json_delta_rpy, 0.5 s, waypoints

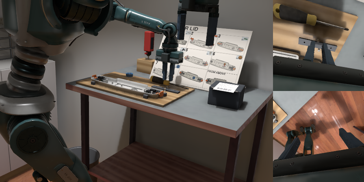R 347 -332 289, 0 0 -100, 0 -100 0, 110. L 547 33 64, 0 0 -100, 42 -91 0, 20. Base. Camera -222 -956 384, 50 81 -30, 86 -51 4

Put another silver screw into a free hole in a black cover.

{"right": {"position": {"x": -0.1, "y": 0.0, "z": -0.1}}, "left": {"position": {"x": -2.8, "y": 0.9, "z": -30.6}, "rotation": {"roll": 0.0, "pitch": -0.3, "yaw": 0.0}}, "base": {"forward": -0.1, "left": 0.0, "turn_left": 0.0}}
